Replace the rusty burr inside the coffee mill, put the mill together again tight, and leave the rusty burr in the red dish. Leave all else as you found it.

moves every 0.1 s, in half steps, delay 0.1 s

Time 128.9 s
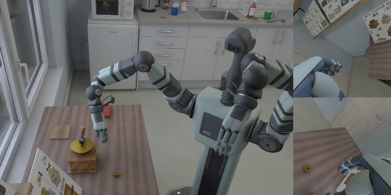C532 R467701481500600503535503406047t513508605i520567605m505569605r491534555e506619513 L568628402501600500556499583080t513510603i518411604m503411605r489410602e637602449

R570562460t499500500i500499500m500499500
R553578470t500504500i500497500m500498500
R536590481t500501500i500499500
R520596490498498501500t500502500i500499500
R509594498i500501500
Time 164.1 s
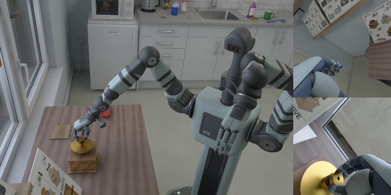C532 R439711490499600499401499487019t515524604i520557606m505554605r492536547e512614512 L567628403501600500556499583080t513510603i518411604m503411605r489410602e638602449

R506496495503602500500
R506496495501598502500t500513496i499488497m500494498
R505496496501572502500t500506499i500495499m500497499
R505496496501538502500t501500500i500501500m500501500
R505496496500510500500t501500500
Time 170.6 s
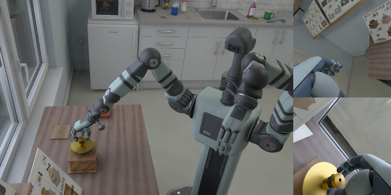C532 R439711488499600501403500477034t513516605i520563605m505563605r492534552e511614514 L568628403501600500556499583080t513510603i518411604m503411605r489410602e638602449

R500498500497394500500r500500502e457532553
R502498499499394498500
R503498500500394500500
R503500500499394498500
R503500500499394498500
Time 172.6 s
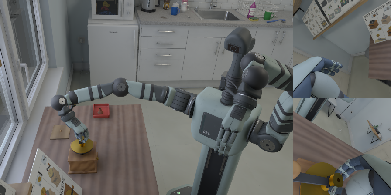C532 R439711488501600499589499455019t513521604i520554605m505552604r492534552e481660525 L567628403501600500556499583080t513510603i518411604m503411605r489410602e638602449

R504496502500548500500t502515496i498489497m500494498r500500498e508468534
R504498502500554500500r500500498
R503498500500554500500r500500498
R503498500500554500500t503517495m500493497r500501498
R503498500500552503500t504516496i499490497m500493498
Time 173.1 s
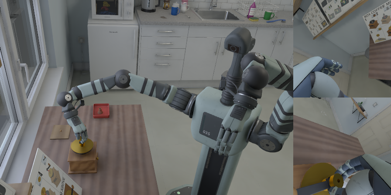C532 R439711488501600499565499424019t511521604i520553606m505552604r492534549e484651532 L568628403501600500556499583080t513510603i518411604m503411605r489410602e638602448

R504498502500546503500r500501499
R504498502500540500500r500501499
R504498502500538500500t505518495m500493497
R504498502500538500500t506520494i498489496m500492496
R504498502500536500500t506523493i497488496m500490496
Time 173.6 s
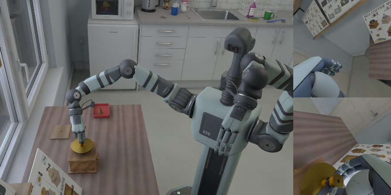C532 R439711488500600499528499404019t510520604i521552605m505552605r492536547e489638534 L567628402501600500556499583080t513510603i518411604m503411605r489410602e638602448

R504498502501536502500t507524492i497488495m500490495
R504498502501538502500
R504498502502538499500i498487495
R504498502502536499500
R504498502501536502500
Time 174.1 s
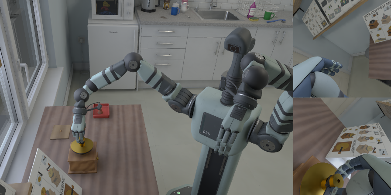C532 R438711488500600499493499400019t510521604i520553605m506552605r492536547e495630533 L568628402501600500556499583080t513510603i518411604m503411605r489410602e638602449

R505498504501538502500t509523492m499489495
R505498504500538500500
R504498502500538500500e518480497
R504498502503534500500
R506498501503524500500t510522493m499488495
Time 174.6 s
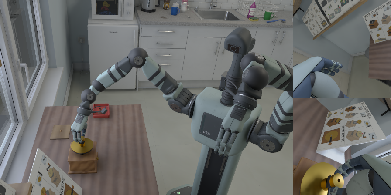C532 R438711489499600498460498408019t510522604i520553605m506553605r492536547e500623532 L567628402501600500556499583080t513510603i518411604m503411605r489410602e638602449

R506498501500516500500
R506498501500512500500t511522493i497486495
R505498504502512499500
R506498501502514499500t512522492
R506498501500514500500e506494481
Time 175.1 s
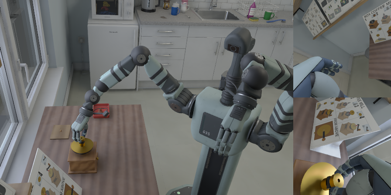C532 R438711489499600499445498416019t509522604i520553606m506553605r492536547e503620530 L567628402501600500556499583080t513510603i518411604m503411605r489410602e638602449

R504496502500496500500e496504501
Rt513522492m498487494
hold
hold
hold
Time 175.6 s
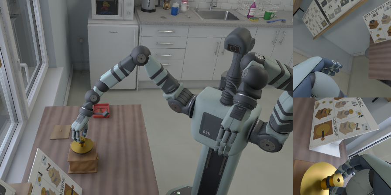C532 R438711489499600499445498417019t511522604i520554606m504553605r492536547e503620530 L567628403501600500556499583080t513510603i518411604m503411605r489410602e638602449

R504496499500500500500
hold
R506496501t512522492i497484494m501489495
hold
R506496498500498500500t508515495i497488496m501493497
R506496498500488500500t502504499i499496499m500498499
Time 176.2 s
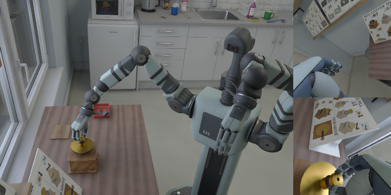C532 R438711489499600498445498417018t513522604i521554606m504551604r492536547e503620531 L567628402501600500556499583080t513510603i518411604m503411605r489410602e638602448

R506498498502480499500t499500500i499500500m499500500
R506498498502476499500t499499500i499500500m499500500
R506498498500476500500t500499500i499500500m500501500
R504498499500478500500t500499500i500501500
R504492499500480500500t501498500m500501500
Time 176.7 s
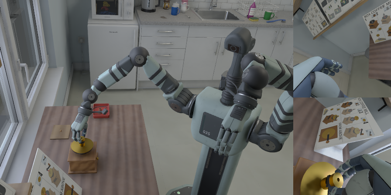C532 R438711489499600498458498409022t512521604i520557606m503554605r492536547e500623532 L568628403501600500556499583080t513510603i518411604m503411605r489410602e638602448

R504470499t501495500i500506499m500506499r500499501
R506446501500496500500t501492500i500509499m501511499r500499504
R512424506t500491500i499510499m502512500r500499504e532468489
R524420515t500494501r500499505e539462475
R546438531t500498500r500499504e547460469
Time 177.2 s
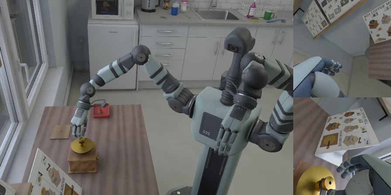C532 R439701490499600499467498406039t513513604i520565605m504564604r492535550e504620532 L568628403501600500556499583080t513510603i518411604m503411605r489410602e638602448

R565464546502500499500r500499504e549462468
R574480555r500500502e548468464
R574486555i500499500e540476460
R570490550502500499500e530484460
R561492544e522490463
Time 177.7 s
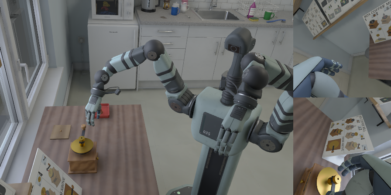C532 R455691501499600499467499406044t513511604i520568605m505567605r492534555e517610523 L568628403501600500556499583080t513510603i518411604m503411605r489410602e637602449

R547494532e514496472
R532496523e509498486
R517498512
hold
hold
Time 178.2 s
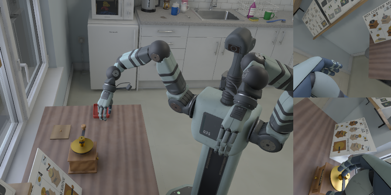C532 R466690509500600500467500406044t513511604i520567605m505567605r492534555e521608517 L568628402501600500556499583080t513510603i518411604m503411605r489410602e637602448

hold
hold
hold
hold
hold
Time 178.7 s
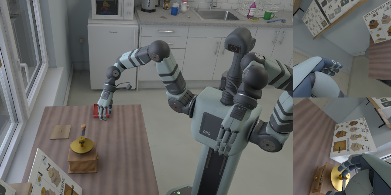C532 R465690509500600500467500406044t513511604i520567605m505567605r492534555e521608517 L568628402501600500556499583080t513510603i518411604m503411605r489410602e637602448

hold
hold
hold
hold
hold
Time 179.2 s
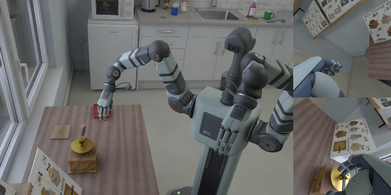C532 R465690509500600500467500406044t513511604i520567605m505567605r492534555e521608517 L568628403501600500556499583080t513510603i518411604m503411605r489410602e637602448

done
